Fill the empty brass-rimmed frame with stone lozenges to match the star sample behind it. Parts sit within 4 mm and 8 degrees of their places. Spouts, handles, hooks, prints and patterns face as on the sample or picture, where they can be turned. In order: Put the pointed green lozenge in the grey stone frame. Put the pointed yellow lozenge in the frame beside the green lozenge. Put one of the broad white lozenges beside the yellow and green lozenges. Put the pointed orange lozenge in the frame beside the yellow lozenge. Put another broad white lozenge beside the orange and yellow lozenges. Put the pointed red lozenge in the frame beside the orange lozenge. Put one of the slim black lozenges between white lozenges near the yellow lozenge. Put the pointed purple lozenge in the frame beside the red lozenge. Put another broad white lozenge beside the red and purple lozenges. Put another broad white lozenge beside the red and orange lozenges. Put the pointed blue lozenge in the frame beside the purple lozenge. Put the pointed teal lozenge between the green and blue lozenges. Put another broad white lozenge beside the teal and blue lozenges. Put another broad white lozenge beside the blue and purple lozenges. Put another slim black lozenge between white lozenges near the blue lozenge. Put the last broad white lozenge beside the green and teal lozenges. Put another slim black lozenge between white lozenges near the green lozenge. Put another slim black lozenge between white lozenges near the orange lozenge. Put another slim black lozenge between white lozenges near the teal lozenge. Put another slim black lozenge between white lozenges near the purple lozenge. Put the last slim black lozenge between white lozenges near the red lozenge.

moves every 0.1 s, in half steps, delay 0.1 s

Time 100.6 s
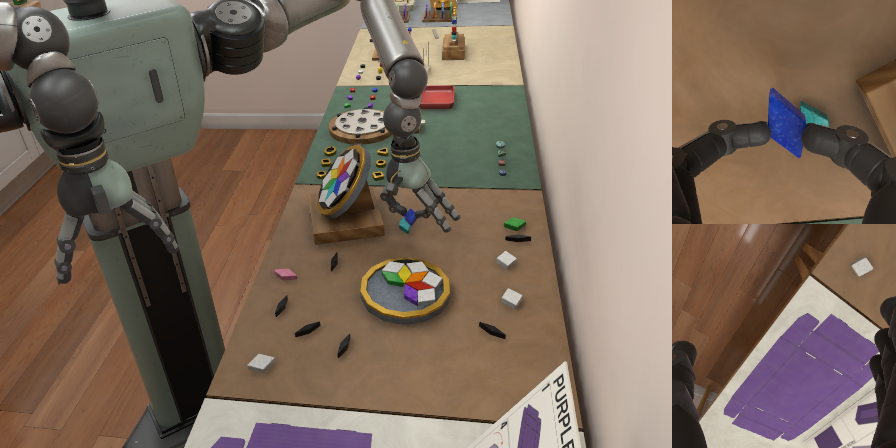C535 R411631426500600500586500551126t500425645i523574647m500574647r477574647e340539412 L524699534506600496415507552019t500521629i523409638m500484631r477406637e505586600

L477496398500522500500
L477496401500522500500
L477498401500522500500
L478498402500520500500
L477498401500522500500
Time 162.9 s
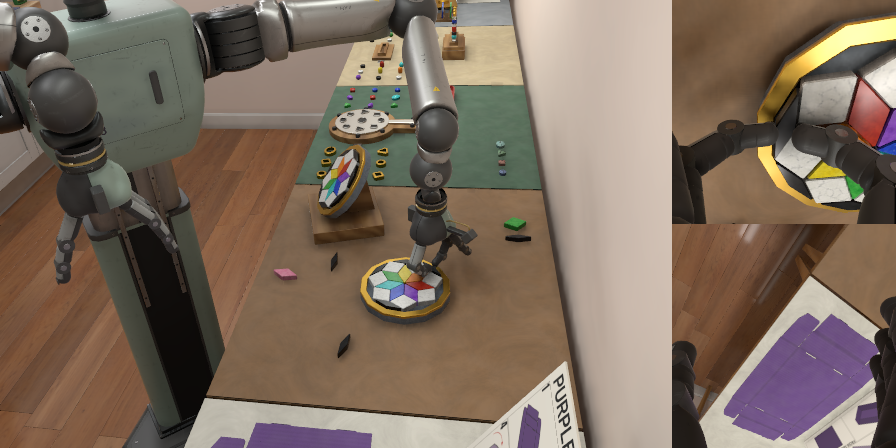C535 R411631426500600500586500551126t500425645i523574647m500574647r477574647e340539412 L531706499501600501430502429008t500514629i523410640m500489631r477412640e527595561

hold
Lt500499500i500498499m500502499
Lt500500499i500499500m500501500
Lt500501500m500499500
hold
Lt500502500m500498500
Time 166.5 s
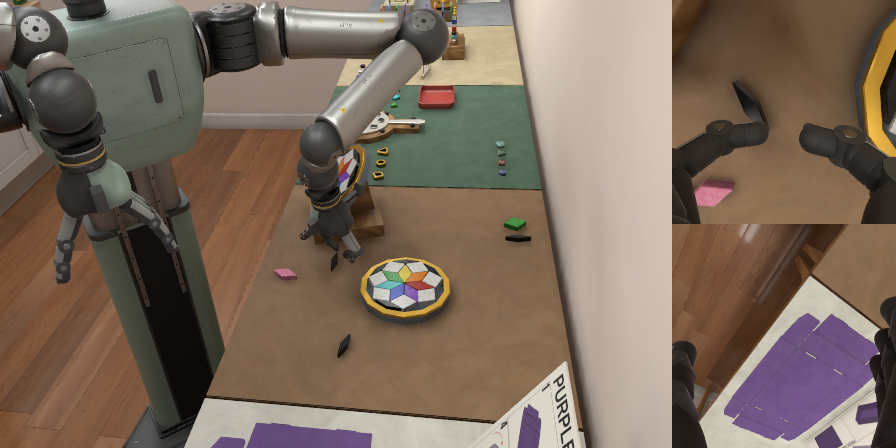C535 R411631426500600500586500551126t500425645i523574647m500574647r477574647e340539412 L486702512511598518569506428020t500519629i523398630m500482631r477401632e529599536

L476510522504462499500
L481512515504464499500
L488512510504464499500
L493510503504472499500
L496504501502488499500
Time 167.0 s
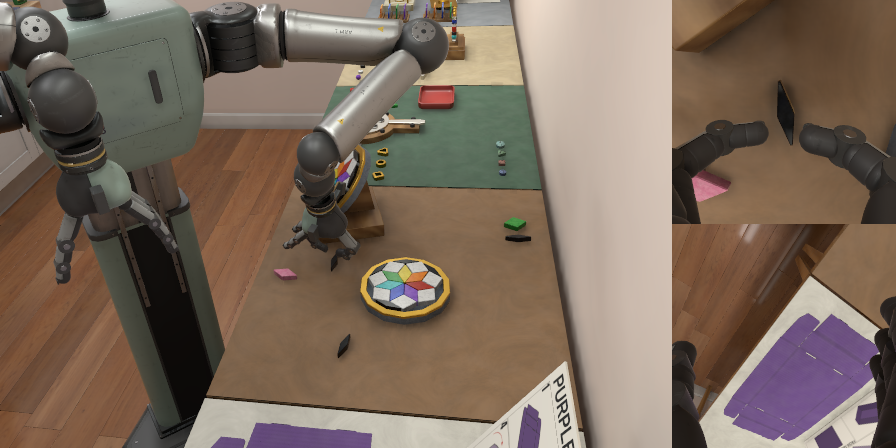C535 R411631426500600500586500551126t500425645i523574647m500574647r477574647e340539412 L481705516505596526589507456020t500519629i523398630m500482631r477401632e529602533

hold
L498498501500500500500
hold
hold
L498512504m500501499r500497497
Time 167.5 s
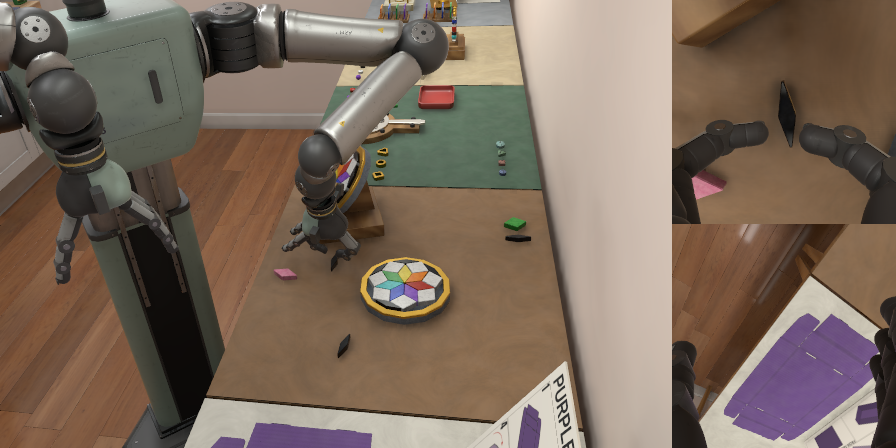C535 R411631426500600500586500551126t500425645i523574647m500574647r477574647e340539412 L481706516505596526591507458020t500519629i523398630m500482631r477401632e529603533

L499522506t500498499i500502501m500504498r500499499
L500524503t500499500i500500499m500502500r500497497
L498518501i500500499m500501500
L497512503t500498499i500503503m500503499r500499499
Lt500501500i500498499m500500501r500496496
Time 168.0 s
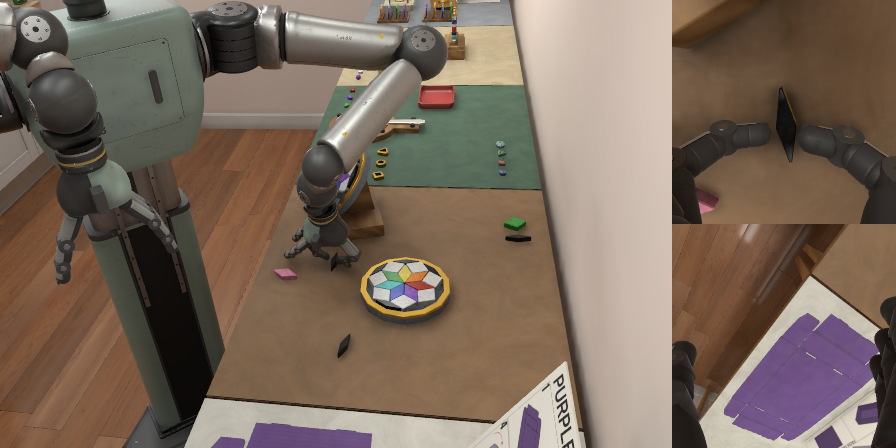C535 R411631426500600500586500551126t500425645i523574647m500574647r477574647e340539412 L481711517505596527591507458016t500518628i523399630m500484630r477402633e529605533

L498500501t500498500i500500501m500503499r500497497
Lt500499501i500498498m500500501r500495495
Lt500495501m500504501
Lm500504501
Lt500495500m500505500
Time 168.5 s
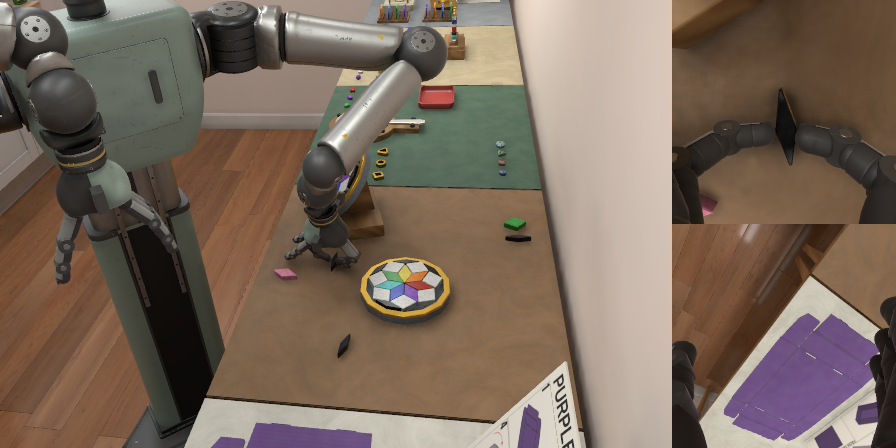C535 R411631426500600500586500551126t500425645i523574647m500574647r477574647e340539412 L481711517505596526591507458011t500516629i523400632m500487631r477402633e529606533

Lt500500499m500501499
Lt500499498i500498499m500504497r500497498
L498496501i500501501r500501500
L498478501499496498500t500497499i500503502m500505498r500502502
L501458494499492498500i500504503r500504503
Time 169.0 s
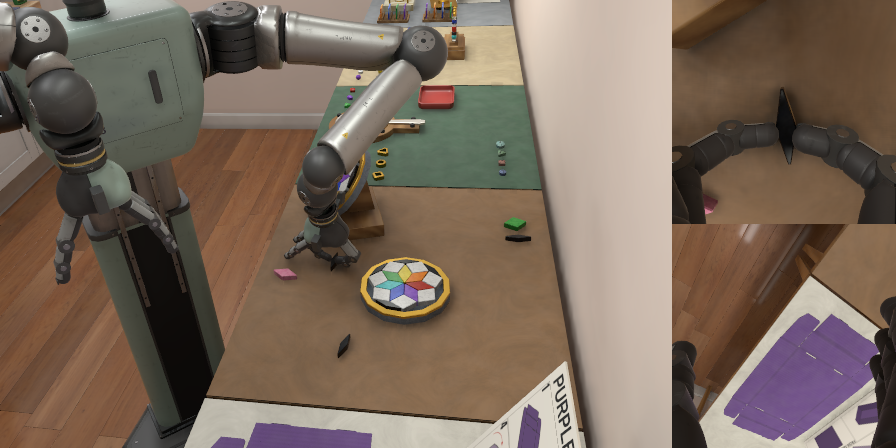C535 R411631426500600500586500551126t500425645i523574647m500574647r477574647e340539412 L481711517505596526591507459008t500515628i523401632m500489630r477402633e529605533

L514444473499486498500i500504503r500506505e504452499
L530440451500482497500i500506504r500505504e503440485
L541458429500480497500e500456474
L548482416500480497500i500505503r500500499e498478466
L549498414500480497500i500505503e496486457
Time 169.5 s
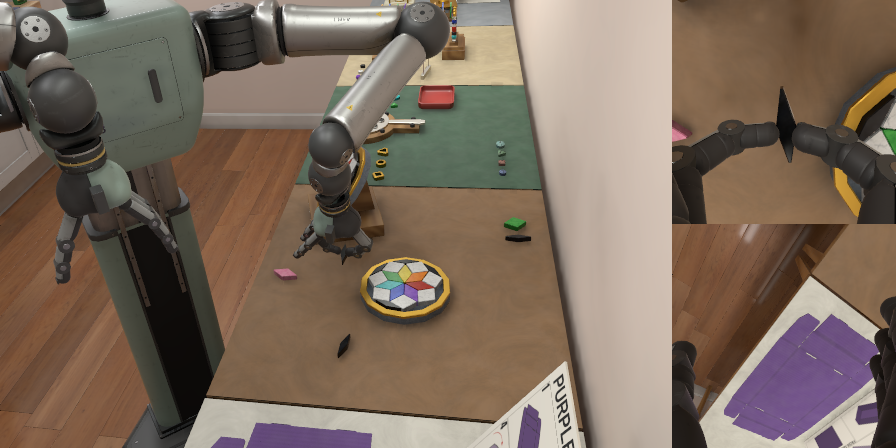C535 R411631426500600500586500551126t500425645i523574647m500574647r477574647e340539412 L488699505503596526596505473008t500515629i523409638m500489631r477408638e529595532

L546506420499480496500
L537514437499480496500
L523518458497482497500
L511512481497488497500
L502504496499496498500
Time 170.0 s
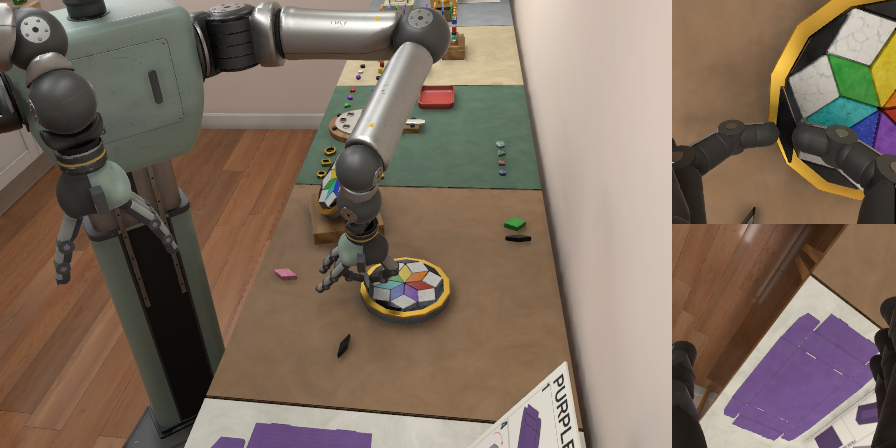C535 R411631426500600500586500551126t500425645i523574647m500574647r477574647e340539412 L499702487500596526600502490008t500515629i523413640m500489631r477411640e528594522

hold
hold
hold
L498500501500498500500
L501502502500494500500
L500506503
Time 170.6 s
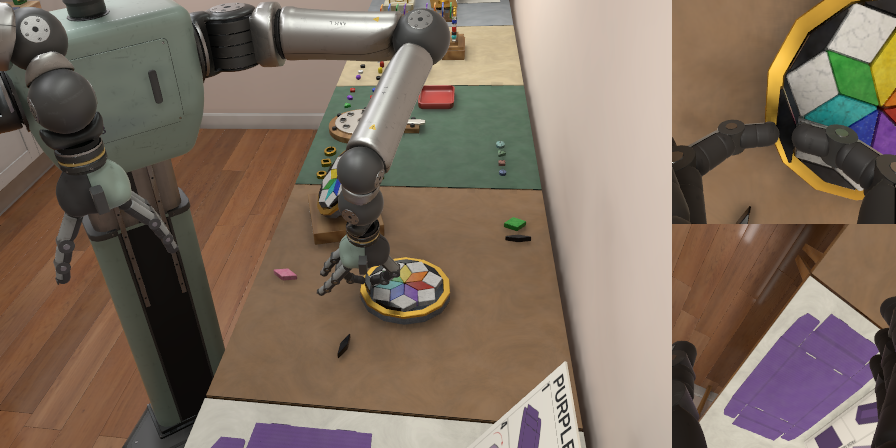C535 R411631426500600500586500551126t500425645i523574647m500574647r477574647e340539412 L499702487500597526600502492008t500515629i523413640m500489631r477411640e528595522

L498508501
L498506501
L501504502
L501506502
L498506501
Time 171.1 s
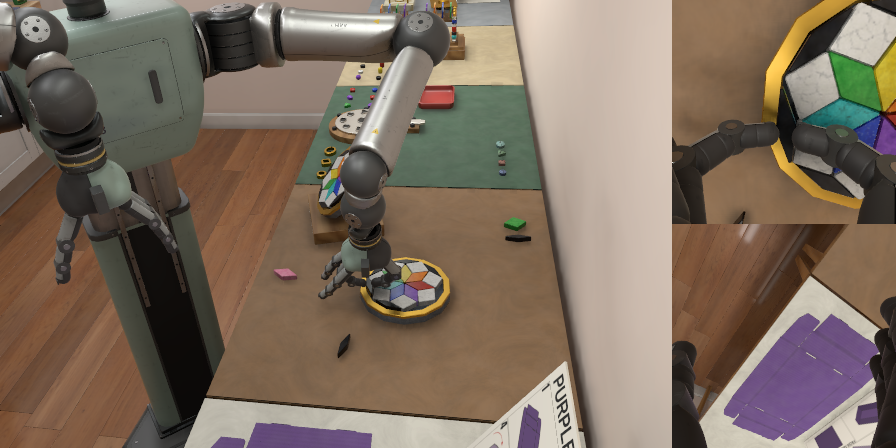C535 R411631426500600500586500551126t500425645i523574647m500574647r477574647e340539412 L500704487500597526600502494008t500515629i523413640m500489631r477411640e528596522

hold
hold
hold
Lt500499499m500502499r500497498
Lt500500499m500501500r500499500
Lt500501500m500499500
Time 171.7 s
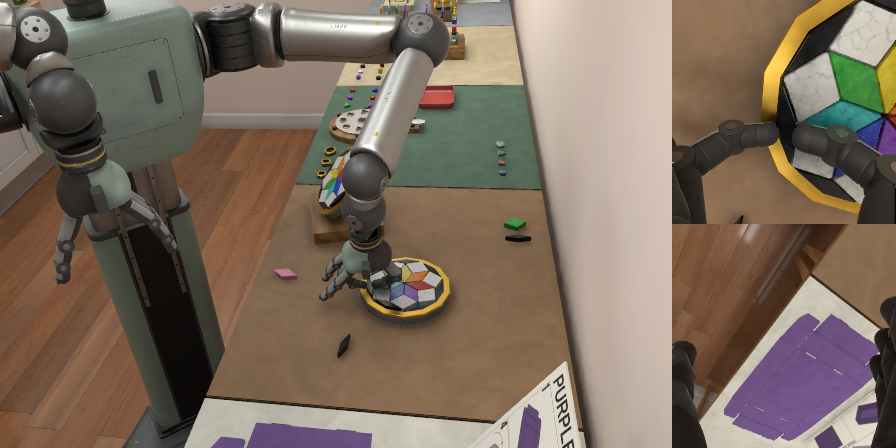C535 R411631426500600500586500551126t500425645i523574647m500574647r477574647e340539412 L500705487500597526600502494008t500515629i523413640m500489631r477411640e528596522

hold
Lt500502500m500498500r500501500
Lt500502500i500496497m500497500r500496497
Lt500501500i500490494m500497500r500491494
Li500489492r500489492
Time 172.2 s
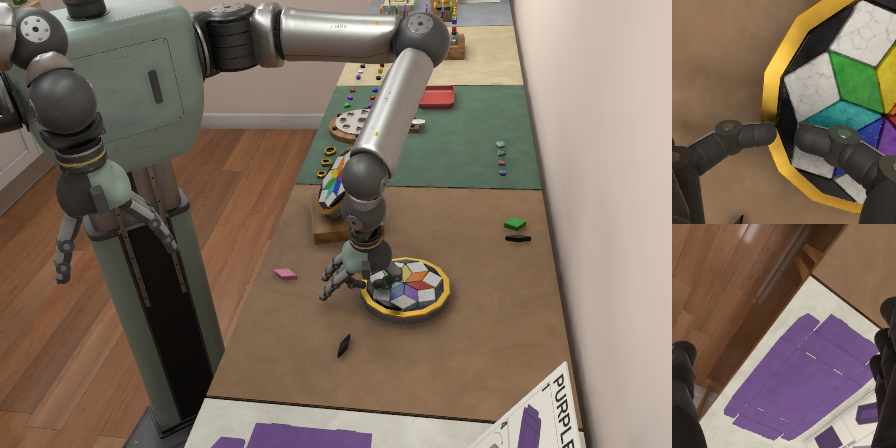C535 R411631426500600500586500551126t500425645i523574647m500574647r477574647e340539412 L500705487500597526600502494012t500516629i523411639m500487631r477410639e528596522

L498494501i500490493r500491493
L498486501r500494495
L507480505497496500500t500503500i500494495m500497500
L524480514496488501500t500506500i500496496m500494500r500498498
L550486527494482499500t500507500i500497497m500493500
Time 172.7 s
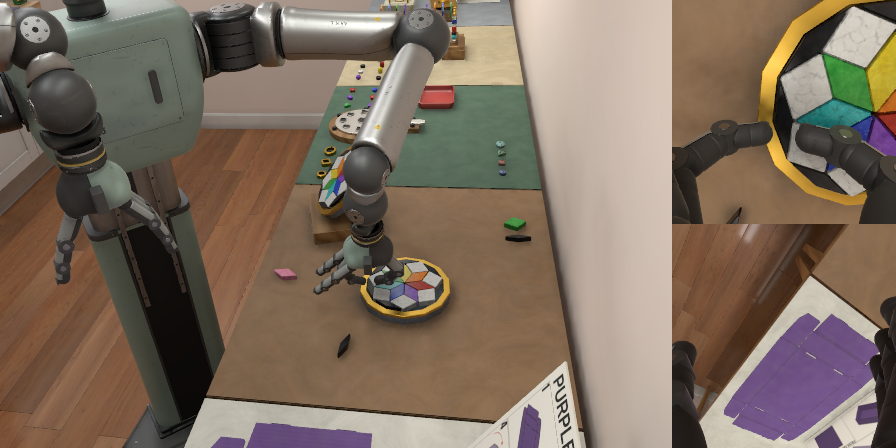C535 R411631426500600500586500551126t500425645i523574647m500574647r477574647e340539412 L501703488499597525600502496016t500518629i523400631m500484631r477399630e528595524

L575492540493478501500r500499499
L590496548491476502500e504492594
L595498552493478501500
L597498551492478499500
L596498549492478499500
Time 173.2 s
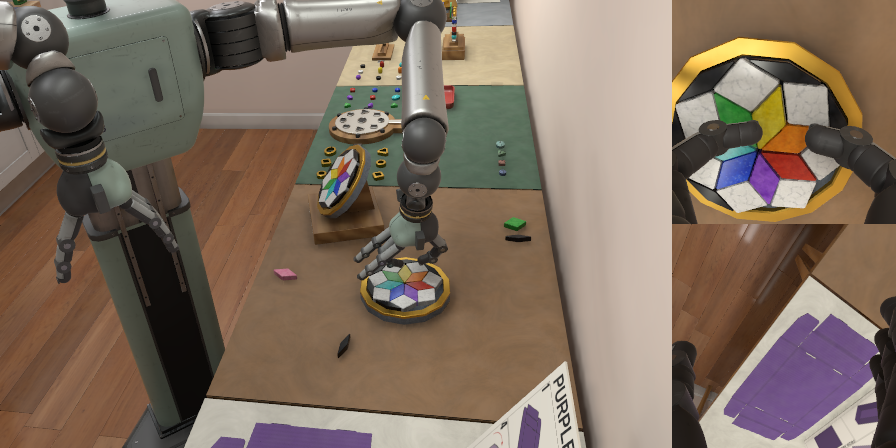C535 R411631427500600500586500551126t500425645i523574647m500574647r477574647e340539411 L523701499494598518599504516028t500523629i523398629m500478631r477397629e529593547

L596496549493478498500
L594496550493478498500
L594496550493476498500
L594498550492476496500
L594498550492478496500
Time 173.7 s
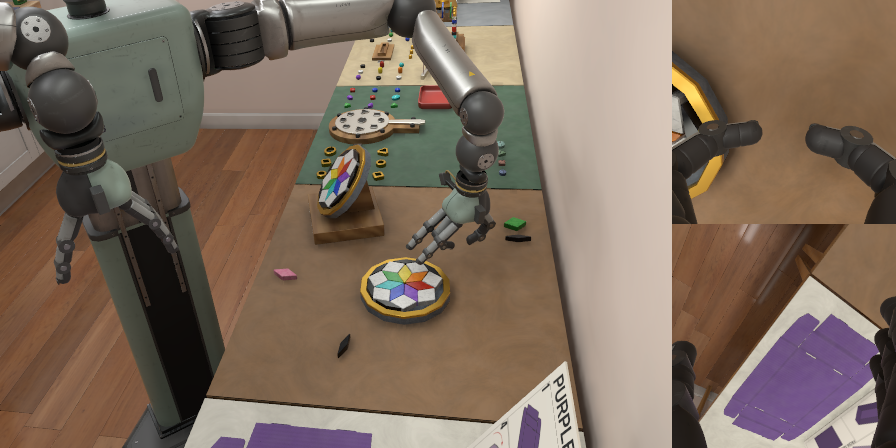C535 R411631426500600500586500551126t500425645i523574647m500574647r477574647e340539411 L550701512491599508593505537028t500524629i523398629m500478631r477397629e527595563

L594498550492478496500
L593500549492478496500
L589504547492478496500
L575512540492478496500
L554522529493478495500
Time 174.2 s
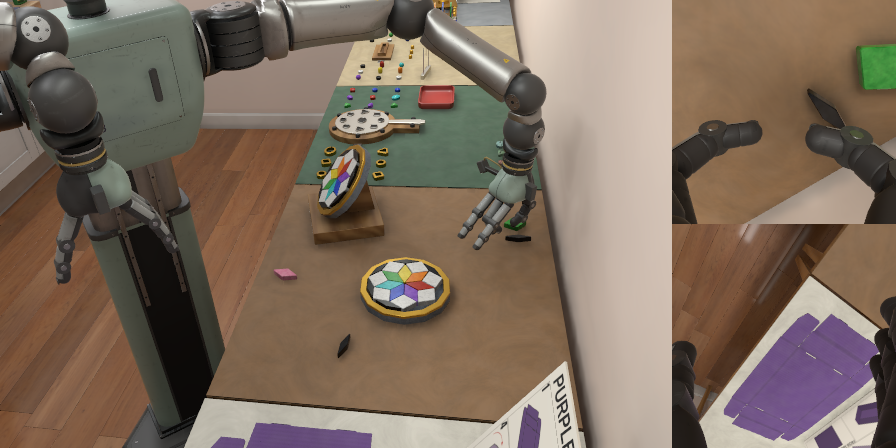C535 R411631426500600500586500551126t500425645i523574647m500574647r477574647e340539411 L575702525493600499583507556028t500524629i523398629m500478631r477397629e526596564

L529520517496482495500
hold
L498498501
hold
hold
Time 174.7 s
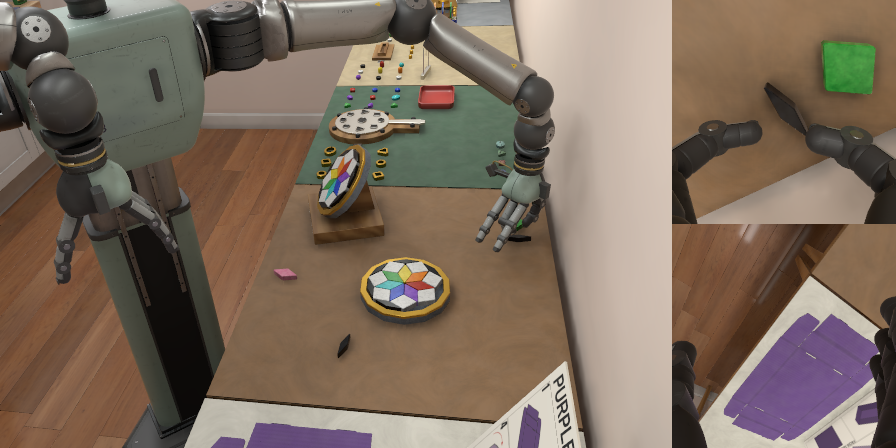C535 R411631426500600500586500551126t500425645i523574647m500574647r477574647e340539411 L581706528495600496577507563028t500524629i523398629m500478631r477397629e527598562

hold
L497510500t500498500m500502500
L497522500t500497500i500501501m500503499r500501501
L497524500t500498500i500499500m500502499r500500499
L497518500t500498500i500500501m500502499r500501501
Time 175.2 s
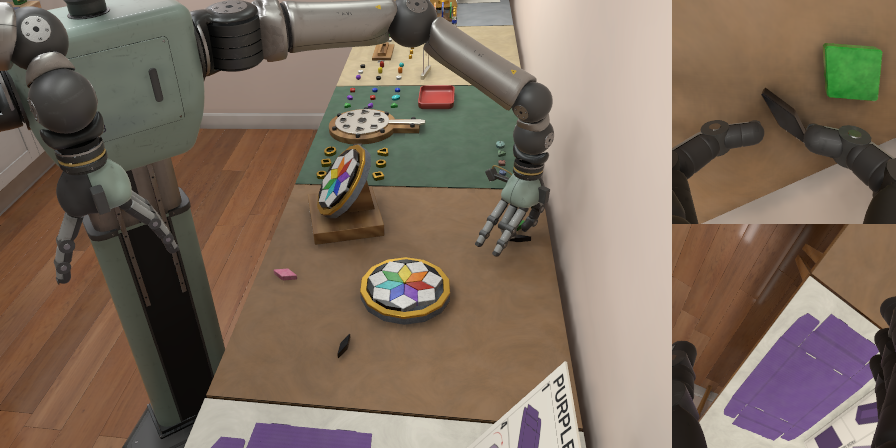C535 R411631426500600500586500551126t500425645i523574647m500574647r477574647e340539411 L581709528495600496577506563024t500522629i523398630m500480631r477398629e527599561

L497510500t500500501i500500499m500500501r500499499
L497504503
Li500499499
hold
Lt500498499m500502499
Lt500495499m500506499
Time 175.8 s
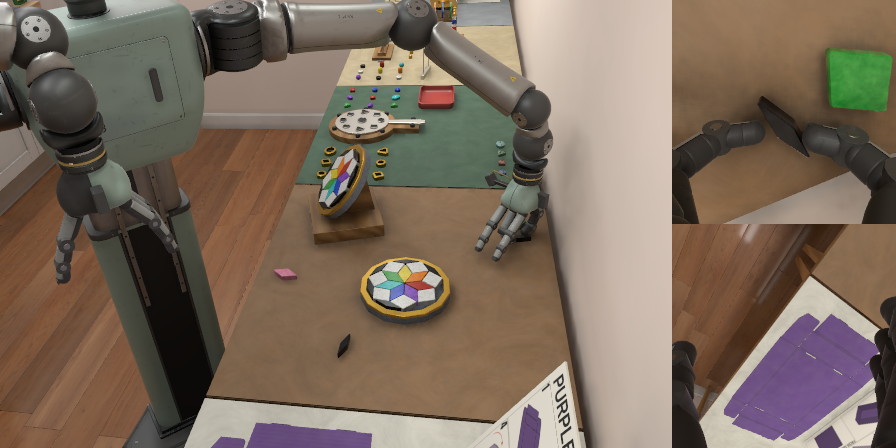C535 R411631426500600500586500551126t500425645i523574647m500574647r477574647e340539411 L581712528495600496577507563024t500522630i523397629m500480631r477397629e527600559

hold
Lt500496500m500505500
Lt500497500m500505500
Lt500497500m500505500
Lt500501500m500501500
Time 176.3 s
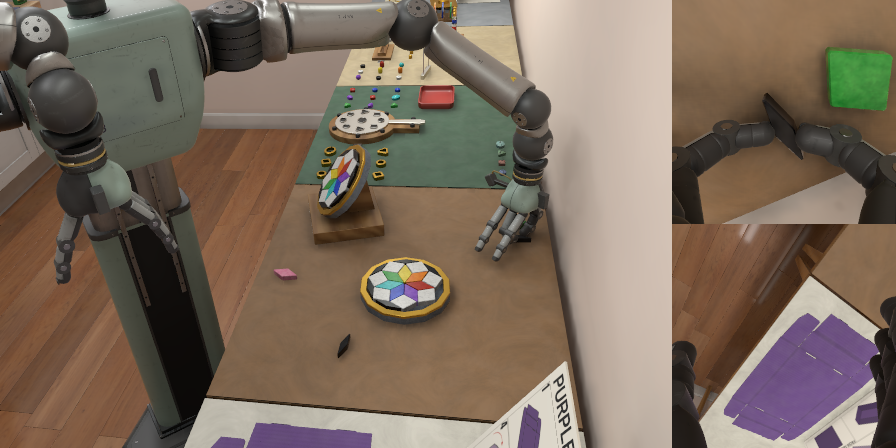C535 R411631426500600500586500551126t500425645i523574647m500574647r477574647e340539411 L581712528495600496577507563013t500517629i523397629m500486631r477397629e527600559

Lt500499498i500503502m500503498r500503502
Li500506505r500506505
Lt500497498i500506505m500504498r500506505
L497494500i500505504r500506505
L496476498500494500500i500506504r500506505
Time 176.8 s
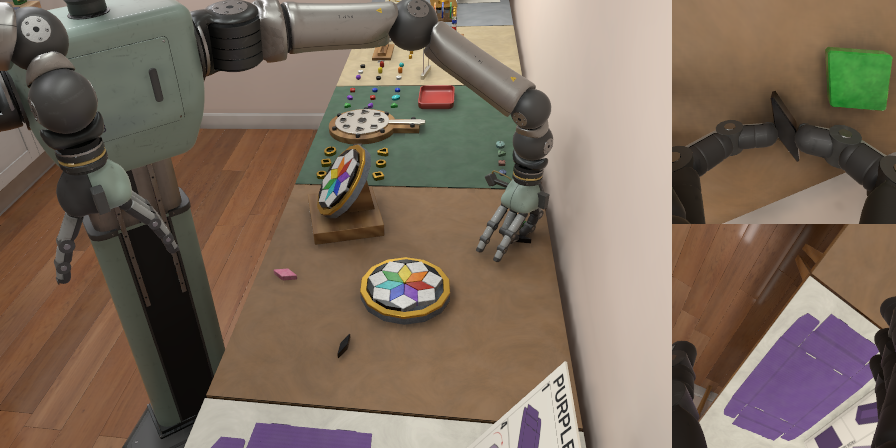C535 R411631426500600500586500551126t500425645i523574647m500574647r477574647e340539411 L581712528495600496577507563010t500516628i523403633m500488630r477403633e527600559

L492454496500486500500i500506504r500507505
L475440482500478500500i500505504m500503499r500506504
L454438462500472500500i500504503
L435456444502470499500t500498500i500504503r500504502
L426480434502468499500i500504503
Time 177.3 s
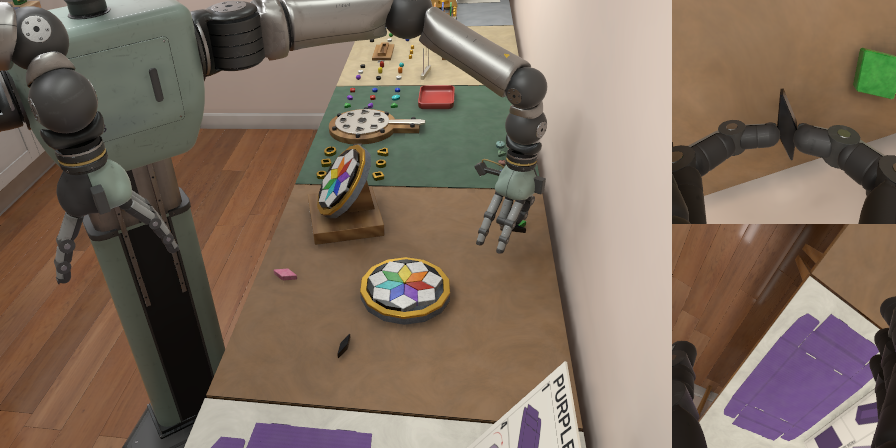C535 R411631427500600500586500551126t500425645i523574647m500574647r477574647e340539411 L575699522496600495564506576008t500516628i523410638m500490630r477411639e525596567

L422494429502468499500t500497499m500503499
L421500427500468500500m500504499
Re503500500 L420500426500470500500i500501500e509494473
L420498429501470502500
L421494427500468500500
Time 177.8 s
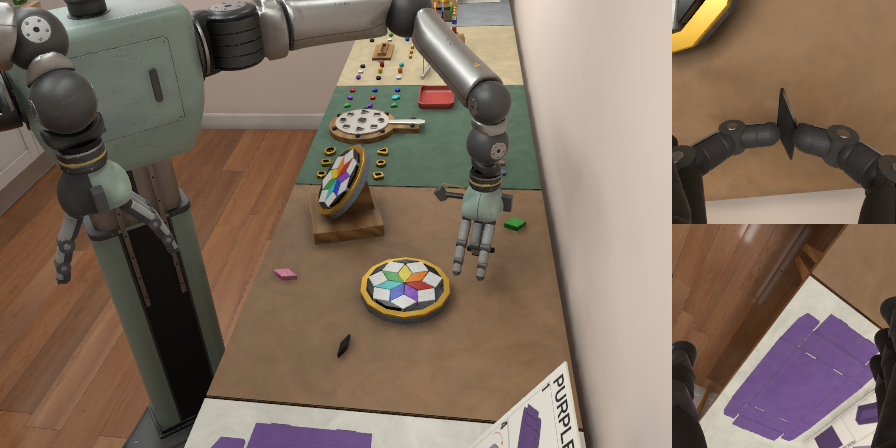C535 R411631426500600500586500551126t500425645i523574647m500574647r477574647e340539411 L554699502499600496540504592008t500515629i523414641m500490631r477413640e526596566

L420498429501468502500
L420498429501468502500
L420500429500468500500e514496435
L424502430500470500500
L430504435501470502500
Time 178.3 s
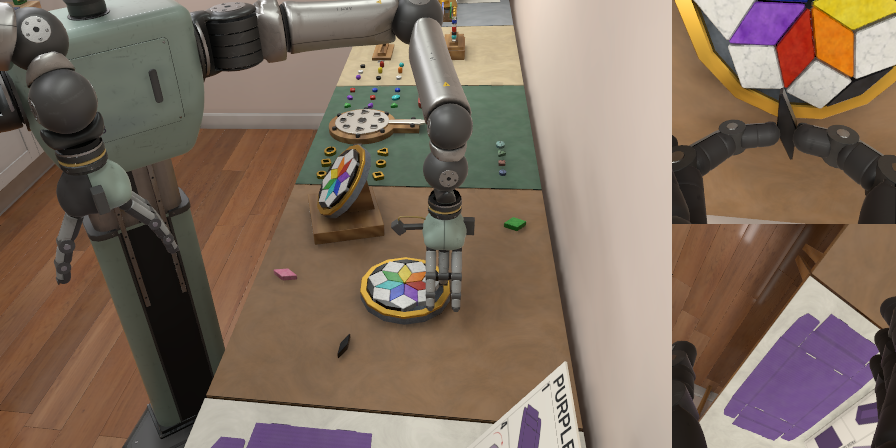C535 R411631426500600500586500551126t500425645i523574647m500574647r477574647e340539412 L533699483500600497511503599008t500515629i523413640m500490631r477413640e529595553

L443512451501468502500
L458518467501470502500
L479512483500482500500
L492502496
hold
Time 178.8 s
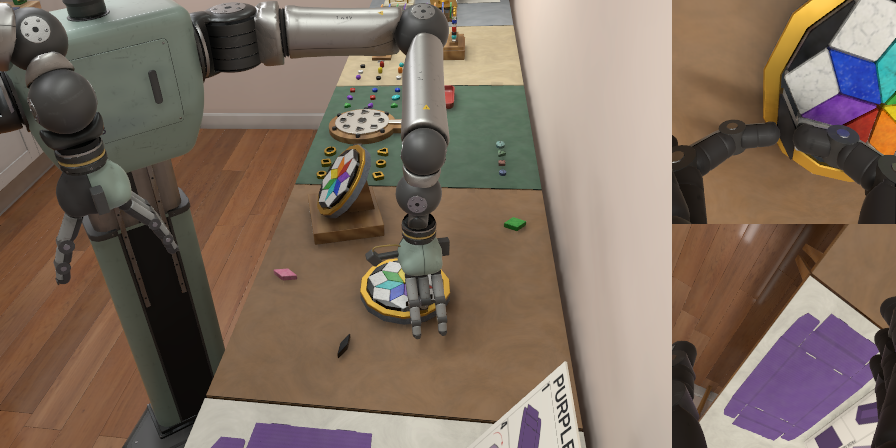C535 R411631426500600500586500551126t500425645i523574647m500574647r477574647e340539412 L523702473500600498488502599008t500515629i523413640m500490631r477413640e530597539

hold
L498498501
hold
L500500500500498500500
L502504499500496500500
L500506500
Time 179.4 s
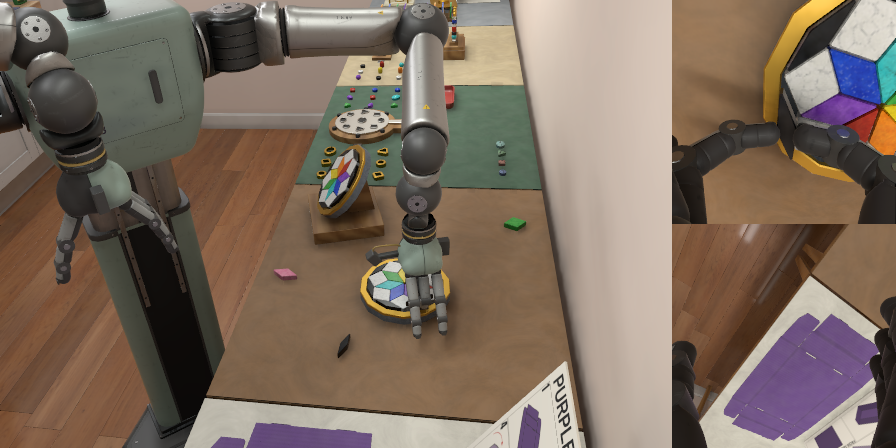C535 R411631426500600500586500551126t500425645i523574647m500574647r477574647e340539412 L523702473500600498488502599008t500515629i523413640m500490631r477413640e530597539

L498508501
L497508503
L497506503
L497504503
L497504503
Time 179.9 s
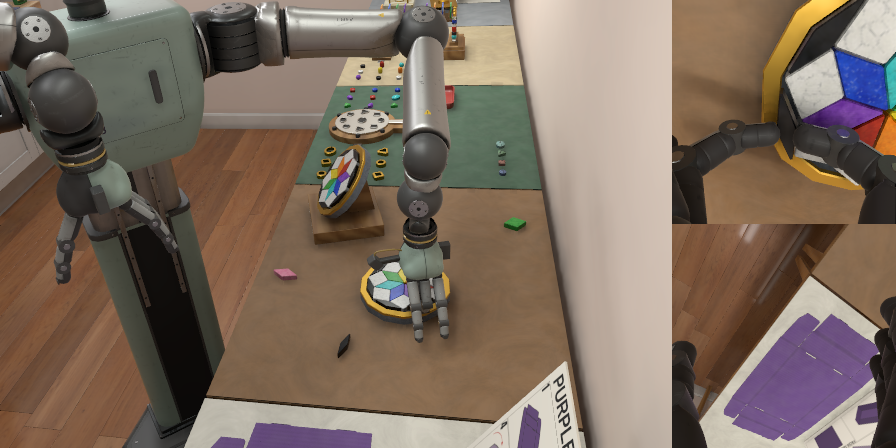C535 R411631426500600500586500551126t500425645i523574647m500574647r477574647e340539412 L523705473500600498487502599008t500515629i523413640m500490631r477413640e530598538

hold
L498500501
hold
hold
hold
Lt500499500m500502499
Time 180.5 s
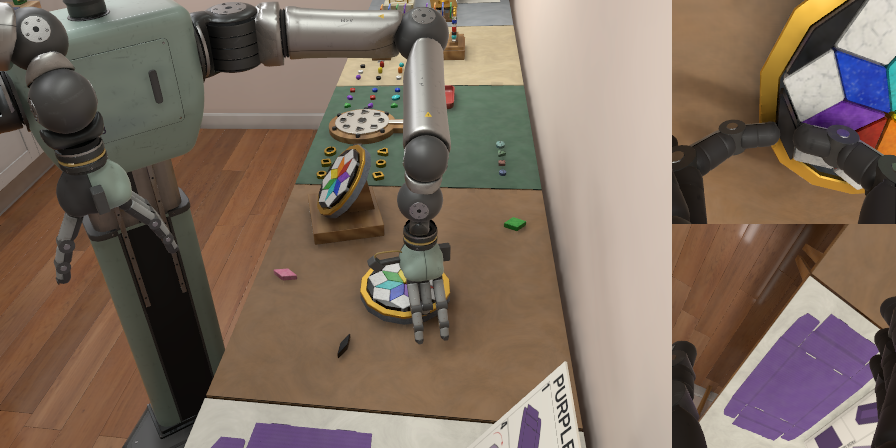C535 R411631426500600500586500551126t500425645i523574647m500574647r477574647e340539412 L523706473500600498487502599008t500515629i523413640m500490631r477413640e530599538

Lt500501500m500501500
Lm500499500
Lt500501500
Lt500502500i500496498m500496500r500496498
Lt500501500i500490494m500496500r500491494
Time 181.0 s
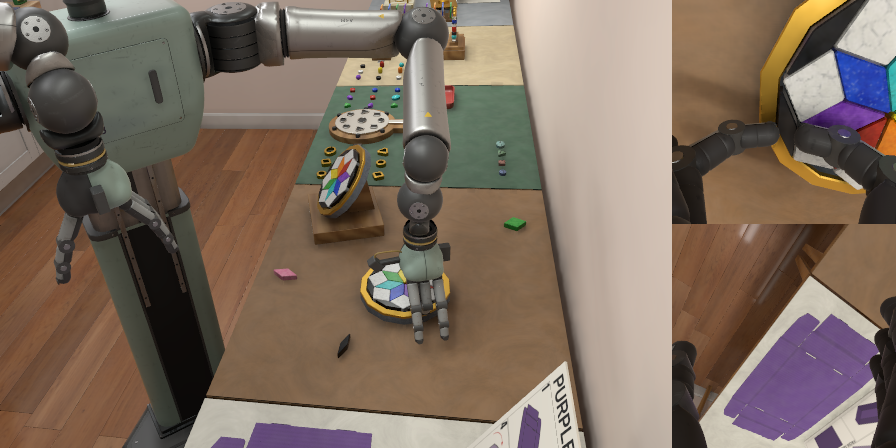C535 R411631426500600500586500551126t500425645i523574647m500574647r477574647e340539412 L523706473500600498487502599009t500516629i523413640m500489631r477413640e530599538

Li500489492r500489493
Li500490493r500490492
L496494501t500499500i500496496r500493494
L496484501i500497498r500496497
L489478496499496498500t500503500i500496497m500497500
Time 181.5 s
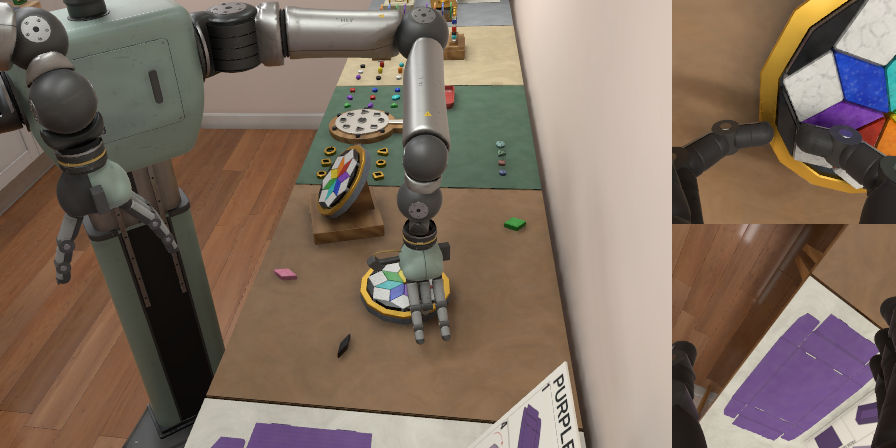C535 R411631426500600500586500551126t500425645i523574647m500574647r477574647e340539412 L523705473500600498487502599014t500517629i523403634m500485631r477402633e530599539

L476478489499490498500t500507500i500494494m500493500
L451484478499488498500i500496496m500493500
L428490465497486500500i500496497e498496453
L412496458497486500500r500499499
L406498453497486500500
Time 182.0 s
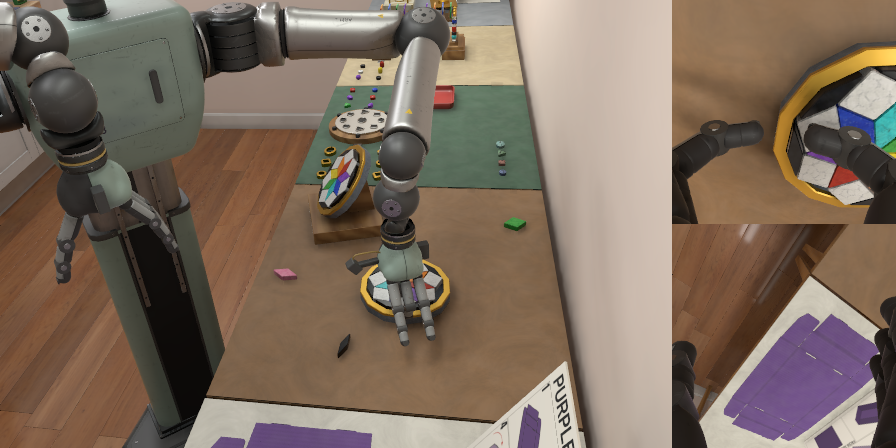C535 R411631426500600500586500551126t500425645i523574647m500574647r477574647e340539412 L512701467501600496477504597026t500523629i523399631m500479631r477398630e529597534

L405502455497486500500i500499499
L412506458497486500500
L424514463497486500500
L444522475497484500500
L469520487497488500500
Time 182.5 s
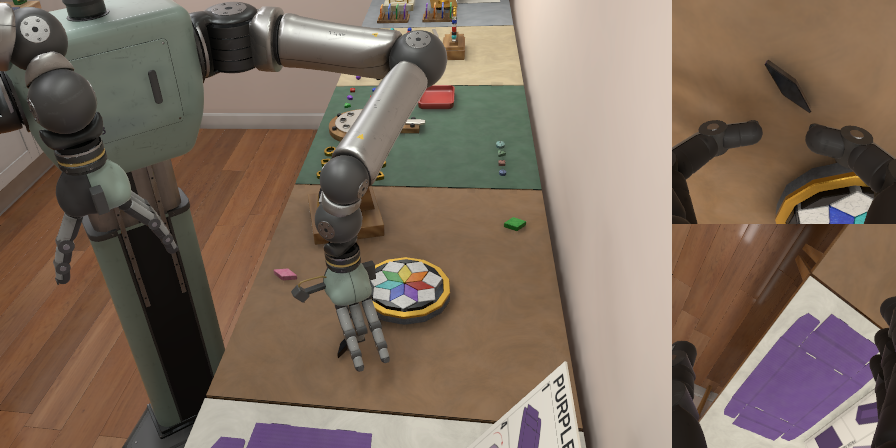C535 R411631426500600500586500551126t500425645i523574647m500574647r477574647e340539412 L489704455503600494464506593028t500524629i523397629m500478631r477397629e526602515

L488510494e495500484
Le499498496
hold
hold
L500510503t500499500m500502499
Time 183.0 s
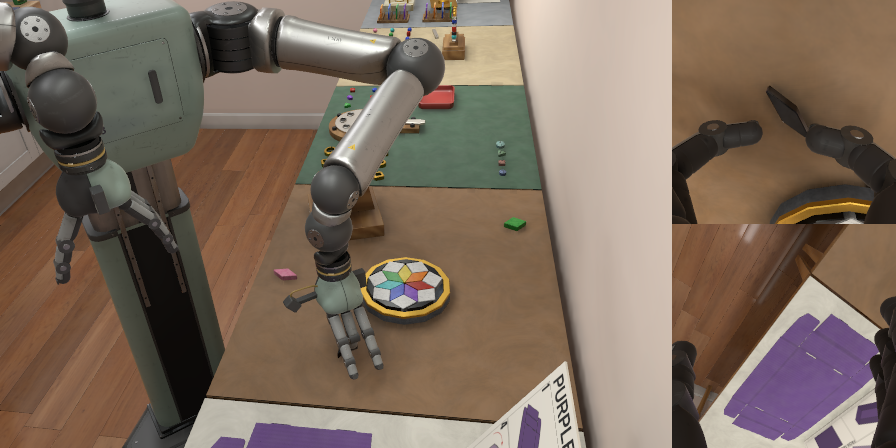C535 R411631426500600500586500551126t500425645i523574647m500574647r477574647e340539412 L487706454503600494461507592028t500524629i523397629m500478631r477397629e524603511

L501522504t500497499i500504503m500505498r500504503
L499524506t500499500i500500499m500501500r500501500
L500518503t500498499i500502502m500503499r500502502
L498510501t500500501i500497498m500499501r500497498
L498504501t500499501
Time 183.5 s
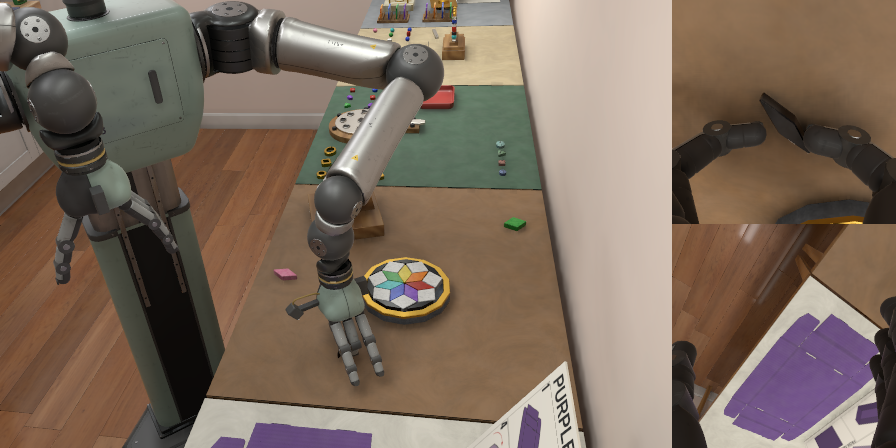C535 R411631426500600500586500551126t500425645i523574647m500574647r477574647e340539412 L487711455503600494461507592023t500522628i523399630m500481630r477399630e524606511

Lr500499499
hold
Lt500498500m500502500
Lt500495500m500505500
hold
Lt500496500m500505500
Lt500497500m500505500
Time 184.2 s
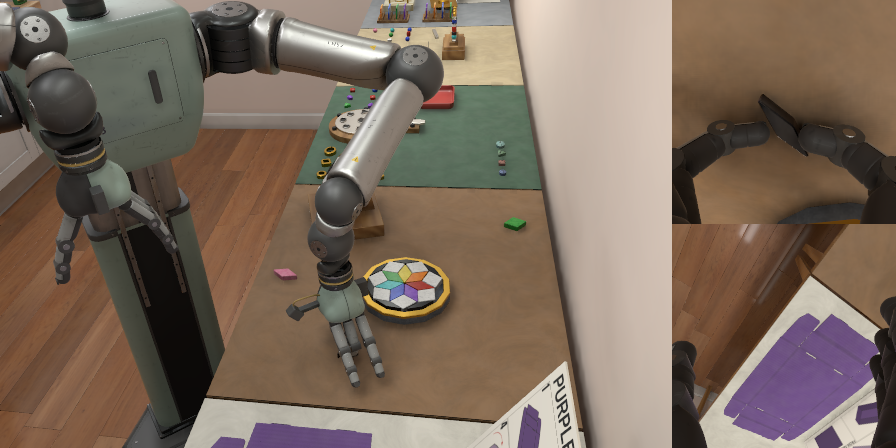C535 R411631426500600500586500551126t500425645i523574647m500574647r477574647e340539412 L487712455503600494461507592017t500518629i523397629m500484631r477398629e524606511

Lt500497500m500505500
Lt500496500m500505500
Lt500500499i500501501m500502499r500501501
L497500503t500499498i500503503m500504497r500505504
Li500506505r500506505
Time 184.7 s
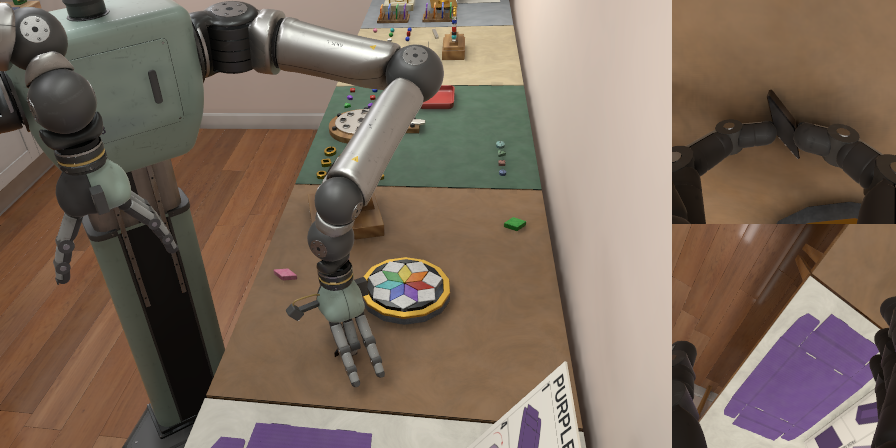C535 R411631426500600500586500551126t500425645i523574647m500574647r477574647e340539412 L487711454503600494461507592011t500516630i523397629m500487632r477398629e524606511

L498496501500498500500t500497498i500506505m500505498r500506505
L500478503500494500500i500505504r500506505
L504458505500490500500i500506504m500503499r500506505
L523442515501484502500i500505504r500506504e510466522
L544438529503478500500t500497499i500505504m500503499r500503502e518460545
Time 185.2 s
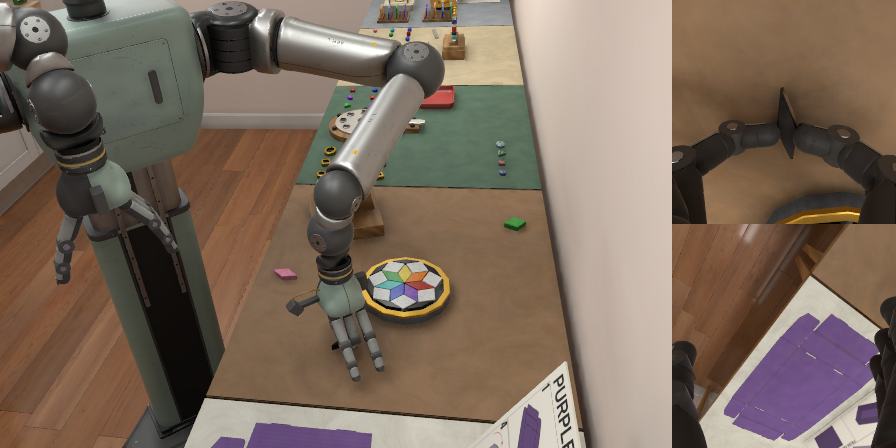C535 R411631426500600500586500551126t500425645i523574647m500574647r477574647e340539412 L488707455503600494457507590008t500516629i523405635m500490630r477406636e525605513

L565456543503474500500i500504503e520472566
L580482551501474502500i500500499r500502501e517486579
L588494555501476502500
L588498555503476500500t500497499i500500499m500505498
L587498554503476500500i500505503r500502501
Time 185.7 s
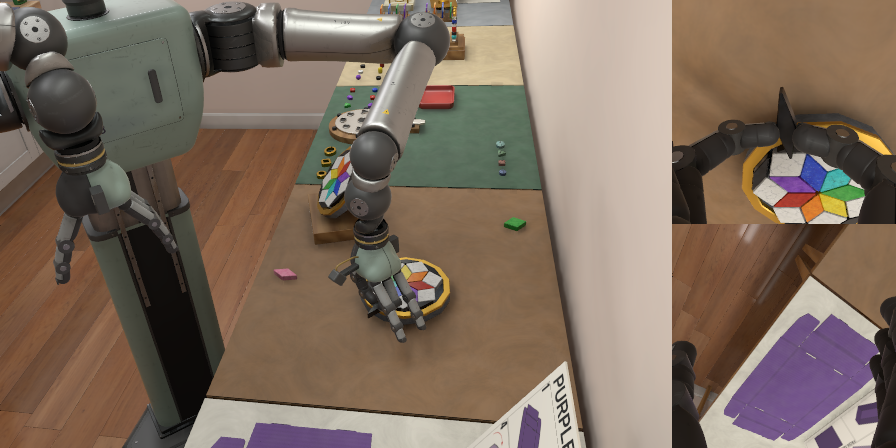C535 R411631426500600500586500551126t500425645i523574647m500574647r477574647e340539412 L506698466503600496438505578008t500515629i523409638m500489631r477411639e529598531

L585500555503474500500
L581502553501476502500
L576506550501476502500
L557512539502476499500
L538516526502476499500e499498511
